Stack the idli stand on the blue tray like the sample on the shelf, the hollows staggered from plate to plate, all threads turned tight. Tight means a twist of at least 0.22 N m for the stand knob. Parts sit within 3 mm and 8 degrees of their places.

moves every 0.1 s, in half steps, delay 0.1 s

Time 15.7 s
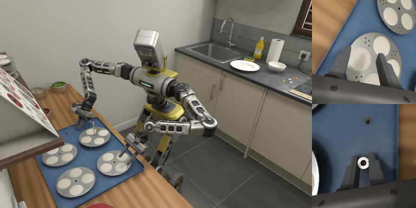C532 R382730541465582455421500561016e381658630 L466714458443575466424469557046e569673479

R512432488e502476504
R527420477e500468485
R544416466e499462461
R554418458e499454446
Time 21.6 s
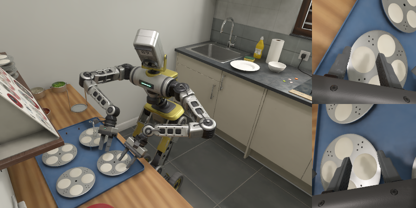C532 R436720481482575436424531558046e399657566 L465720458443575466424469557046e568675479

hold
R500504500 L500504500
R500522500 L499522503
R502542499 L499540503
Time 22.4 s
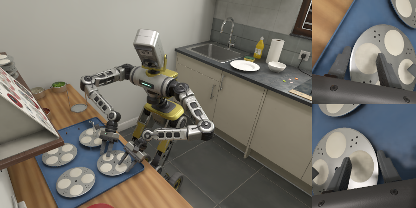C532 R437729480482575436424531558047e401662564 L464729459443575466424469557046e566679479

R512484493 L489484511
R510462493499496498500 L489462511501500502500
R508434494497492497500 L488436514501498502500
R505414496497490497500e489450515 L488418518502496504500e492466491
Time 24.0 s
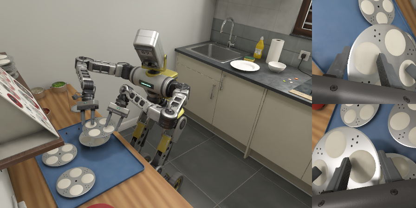C532 R410692504511576435406529519049e382647608 L442692498467575443406471516048e513657480

R461498560498478496500 L437496588502484506500e404426565
R464502554498480496500 L442500579502486506500e416432573
R480508539498484496500 L454508561500490504500e441450560
R494514522498488496500 L468512538500496504500e465468541
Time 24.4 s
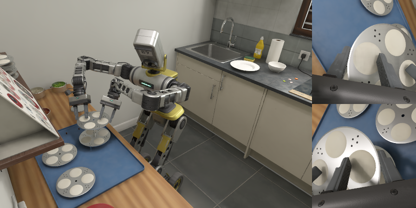C532 R400693516518575437405529507049e381652622 L432693513475575439404471504048e495644494

R506510508 L481508517502500506500e486484519
L488500507
R515500500
hold
L490498502
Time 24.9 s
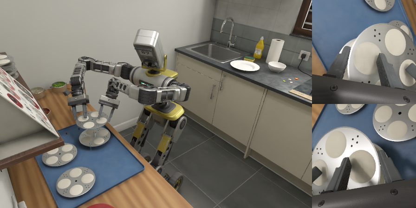C532 R398694517520575437405529505049e381654623 L431694515475575439404471503048e493642496

R516504497500496496500 L490502502
R518510497500494496500 L493506503500500504500
R518512497 L493510503
R516512497 L492510501
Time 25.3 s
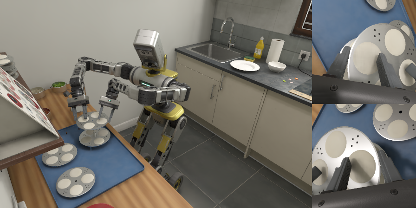C532 R398696517521575437405530504049e381654623 L431696515476575439404471502048e492643496

R516512497 L490510502
R517514499 L490512502
R517522499 L490520502
R517530499 L490528502
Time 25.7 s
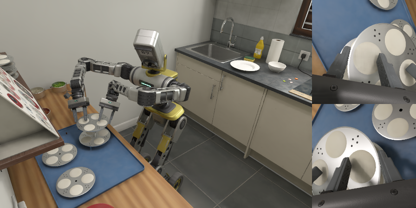C532 R399700517521575437405529504049e380655623 L431700515476575439404471502048e492645496

R517542499 L490540502
R517552499 L491548504
R516556497 L491552504
R516554497 L490550502
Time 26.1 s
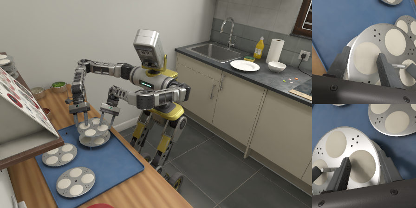C532 R399710516521575437404529504049e380659622 L432710515476575439404471502048e490650496

R517544499 L490540502
R515530500 L490526502
R515514500 L490512502
hold
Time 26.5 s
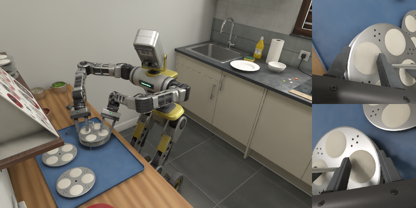C532 R399717517521575437405529504049e380661621 L432717515476575439404471502048e489654496

hold
R504500498 L503496501
R491498499 L514494498
R485486500 L520480485502504504500
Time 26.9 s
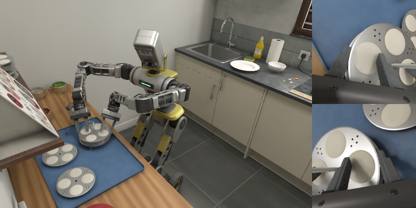C532 R398717516522575438405531503046e380662621 L433717515474575439405469502046e490654495

R483478505500498500500 L519468468501506502500
R490476522502496504500 L507472434500512500500
R496480541503494507500 L495486407500518500500e569478453
R502486556505492511500 L488492394500520500500
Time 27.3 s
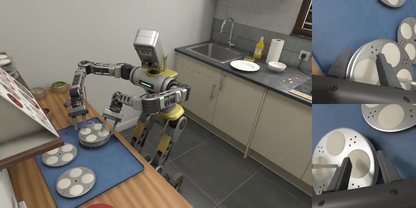C532 R395713521522576439404528501046e381661626 L434712502469575442406469511046e502649487

R507494562504490514497 L486494395500520500500
R508500564504488514500 L487496393500520500500
R508502564505488513500 L487496393500520500500
R510504563505488513500 L487496393498520501500
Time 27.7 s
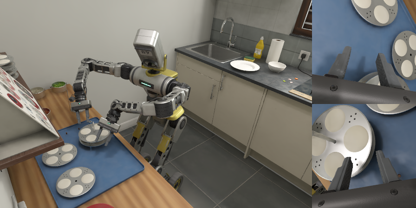C532 R397712535519580443402518493043e383661638 L431711479461575447408469525046e516649479

R510510563505488513500 L486498395498520501500
R508516560506488515500 L486498395500520500500
R506524556506488515500 L486498395500522500500
R504530546506488515500 L486498395500522500500e516508496
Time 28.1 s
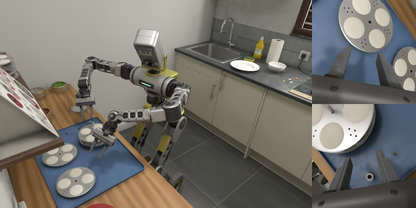C532 R399715548514584448401508485043e387662649 L428710456453575454413469539046e524652476

R504534535505490513500 L488498394500522500500
R502532521504492509500 L486502395498522501500
R501526508502494506500 L485510400498522501500
R501516502502496504500 L488518420500520500500
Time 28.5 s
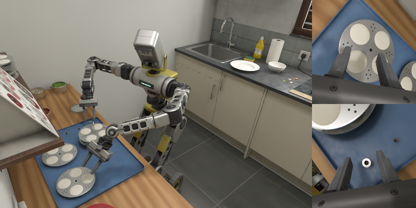C532 R399722553511586451402501479043e389663651 L425711433446575462421469552046e522657476

L492522447500516500500
L496516476
hold
hold
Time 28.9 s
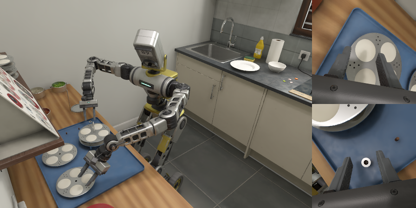C532 R399723553511587451402500478043e389663651 L425714425443575466424469558046e519663477

hold
R497518499
R497534499
R498540501
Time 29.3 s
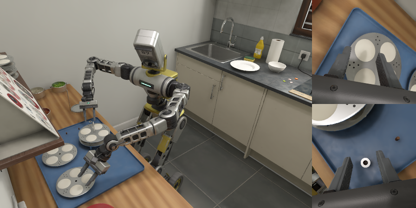C532 R399726553511587451402500478043e388664650 L424714425443575466424469558046e519663477

R500534500
R500520500
hold
hold
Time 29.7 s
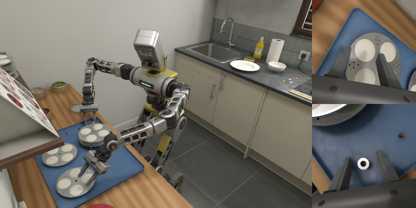C532 R399731553511587451402500478043e388665649 L424714425443575466424469558046e519663477

R500500500500500500466
hold
hold
hold
R500496500
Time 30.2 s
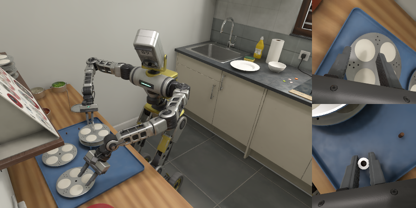C532 R399731553511587451402500478017e388665649 L424714425443575466424469558046e519663477

R500478500
R501454497500502500500
R508432483500508500500e496486495
R514418466500514500500e487478475 Le499498498
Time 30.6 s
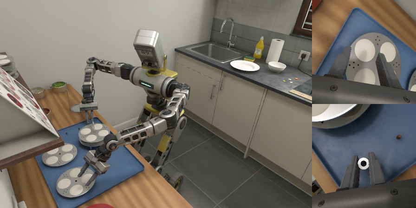C532 R399724553510587451402500480017e388663650 L424714425443575466424469558046e519662477

R521416448500520500500e478474448
R527420436500524500500e472468429
R528424429500528500500e473462411
R531426424500530500500e478454398
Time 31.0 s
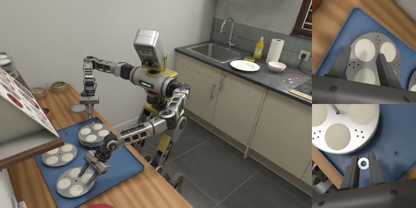C532 R404706541502587450400500495017e383656635 L424714425443575466424469557046e519663477

R532432421498532501500e489448392
R533442419497534499500
R532466423499532498500
R528490434500528500500
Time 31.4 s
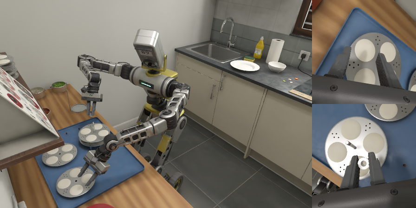C532 R411693524490587451402500520017e382646611 L424714425443575466424469557046e519663477

R517510458498518501500
R507522482
R502516495499502498500
hold
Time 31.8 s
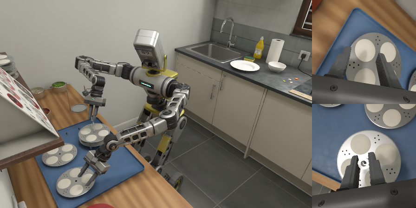C532 R414695516485586452405500530017e383645602 L424714426443575466424469558046e519663477

R500500500500500500500
hold
hold
R503504501
R503506501
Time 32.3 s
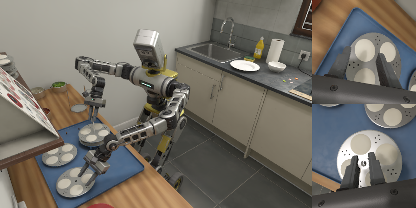C532 R414695516485586452405500531017e383646602 L424714425443575466424469558046e519663477

R503510501
R501512502
R500520500
R500530500
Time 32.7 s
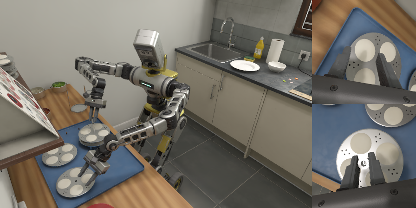C532 R415698516485586452405500531017e383647602 L424714425443575466424469558046e519663477

R500542500
R500552500e498516494
R500554500
R500550500
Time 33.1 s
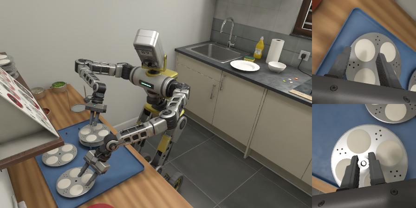C532 R415708516485587452405500530017e382651601 L424714425443575466424469558046e519663477

R500540500
R500528500
R501514502 L500500500
R500504500
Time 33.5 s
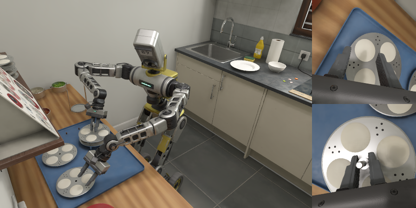C532 R415715516485587452405500530017e382654600 L424714425443575466424469558046e519663477

hold
hold
R500500500500500500529
hold
hold
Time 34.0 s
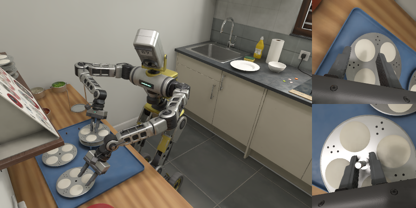C532 R415716516485586452405500530046e382654600 L424714425443575466424469558046e519663477

hold
R501496502 L500502500
R503478512 L500508500
R504458516 L498514501
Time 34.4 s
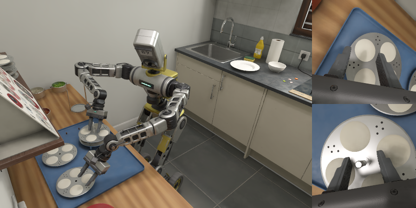C532 R415714517485587452405500530046e382654601 L424715425443575466424469557046e519663477

R494454481497504497500 L498518501
R482460438493510494500e510482467 L497522499
R476474413493512494500 L499520498
R472486403491512493500 L500514500
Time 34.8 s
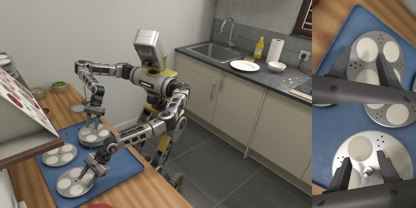C532 R412705506485585450407504536046e384650596 L424719425443575466424469558046e518665477

R471492401491510493500 L500508500
R468492400491510493500 L500504500500502500500
R470492400491512493500
R470494400491512493500e533510434
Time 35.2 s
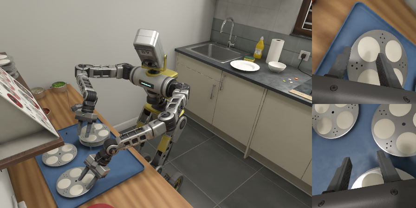C532 R405703485485583446411512543046e388653582 L424720425443575467425469558046e518666477

R468500400491512493500e538514432
R469506402489514494500e544522429
R469516402489514494500e552528428
R471528406488514492500
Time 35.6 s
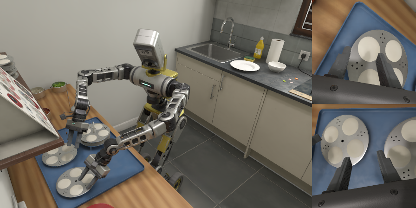C532 R399704463484580442416520551046e398657567 L424720426443575467425469558046e518666477

R475548417488516492500
R480564432488516492500
R486564458489512494500
R492554482492508497500
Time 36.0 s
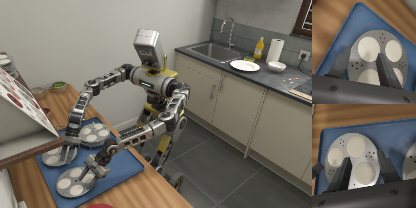C532 R395716449483576437423530557046e411667555 L424720425443575467425469558046e518666477

R496532495
R499512498498502501500
R500502500
hold
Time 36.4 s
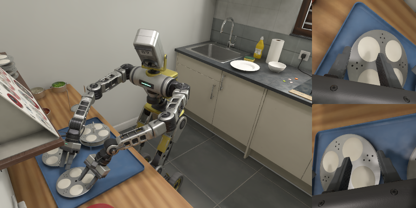C532 R394720448481575436425531558046e412670555 L424720426443575467425469558046e518666477

R500504500 L500504500
R500522500 L498522501
R504542498 L496540502
R505544496 L494544502
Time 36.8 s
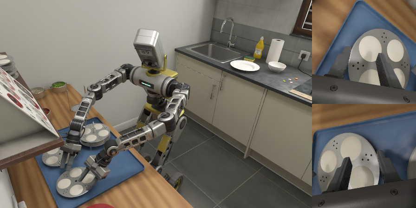C532 R394725448481575436425531558046e413672554 L424725426443575467425469558046e517669478

R508534494 L493532505e487510505
R513516490 L489516509
R515502489 L486500513
R512480493500498500500 L488482514500498500500
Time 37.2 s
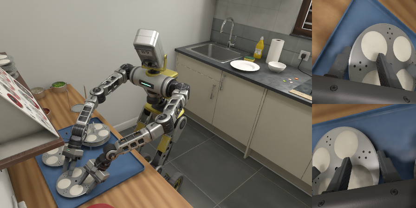C532 R396729447481575437425530559047e418675552 L422729427444575466424469558047e515670479

R512456497499494498500 L490458517500498500500
R512428508497490497500 L492430532501496502500
R513412521497488497500 L494412548502492504500
R513406536499486498500 L496406562502490504500e525430493
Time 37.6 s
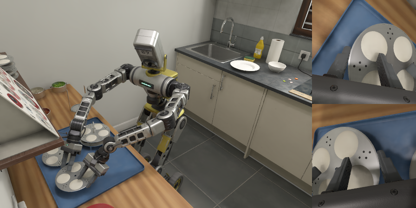C532 R396717450483575436422530555047e409668557 L423717431446575462421470554048e518661477

R516408548499486498500 L497410575501492502500e522428500
R516418558497486497500 L498420588501492502500e521434504
R516430569497484497500 L499430598503490503500e514442507
R517444580498484496500 L501446608503490503500e507450510
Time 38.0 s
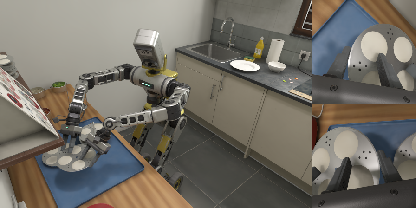C532 R396700463489575435417529548047e395658571 L425700447450575457416471546048e523647478

R517456586498486496500 L499456614502492504500
R520468592498486496500 L498468618502492504500
R520474594498486496500 L499476620502492504500
R520480594498486496500e469492590 L500482622502494504500
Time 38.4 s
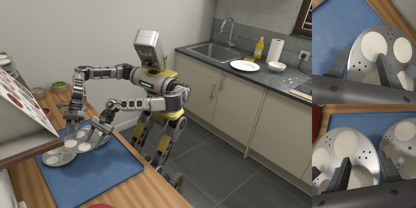C532 R397693484494575435414529542048e385655590 L427693469454575452412471538048e521639481

R521488595498486496500e475494593 L499486620502494504500
R522492597498486496500 L499490620503494503500
R520494598498486496500 L499494620503494503500
R520498594498486496500 L498496618502496506500e447478538
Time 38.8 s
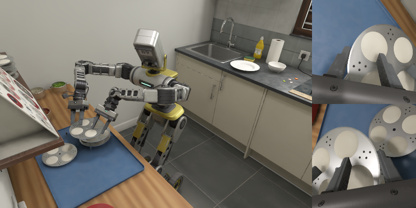C532 R398692505499575434411529535048e380655611 L429692493458576449410471532048e512633486

R520502587498488496500 L499500609502496506500e447482540
R521510565498490496500 L497508584502496504500e455492532
R519516540 L493514555
R518512516 L491508530
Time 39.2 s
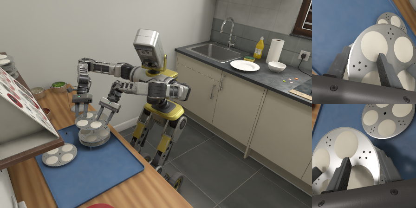C532 R398694520502575434409529531048e381657626 L430694510461575447408472528048e503631493

L491500515
hold
hold
R516508497 L490506507
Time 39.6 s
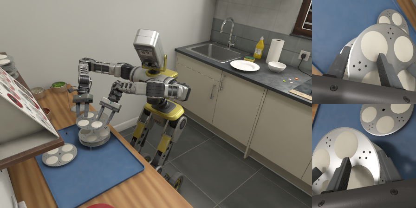C532 R399694521502575434409529531048e381657627 L430695511461575447408472528048e502631493

R518518497 L492514506
R518520497498496494500 L492516506
R516516497 L490512507
R516520496498496496500 L488516507
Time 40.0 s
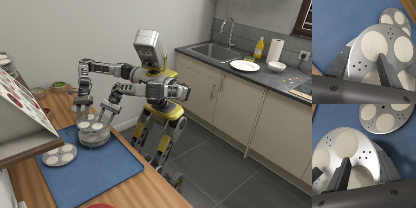C532 R399698521503575434409530530048e381659628 L431699511461576447408472528048e501633493

R516526496 L490524507
R516536496 L489534505
R516542497 L490540507
R516538497 L488534507
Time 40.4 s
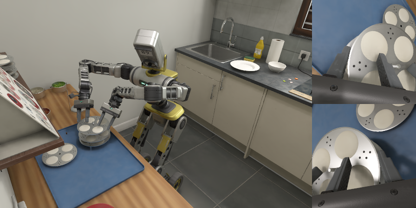C532 R399706521503575434409529530048e381661627 L431706511461576447408472528048e499637493

R516526497 L490522507
R516512497 L490510507
R516502496
hold
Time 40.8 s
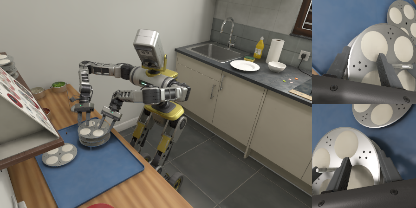C532 R399709521503575434409529530048e381663627 L431710511461575447408472528048e498639492

hold
R502500499 L501496502
R488498503 L511492495
R473484507497496499500 L514480481500504504500
R457474507499490503500e504488520 L505470465499506503500e522492491
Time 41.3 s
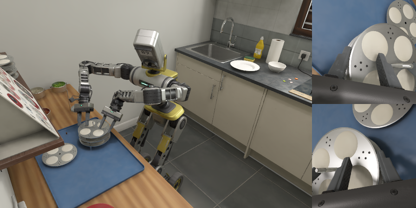C532 R397709522505575434409530528046e381663629 L432709510459575448409470529046e502638490

R437484505497480508500e504490514 L481478441499512503500e543488477
R418504502497474512500 L458494416497518503500
R411516501497470514500 L444504409497522503500
R416518501496468515482 L437506414494522502500
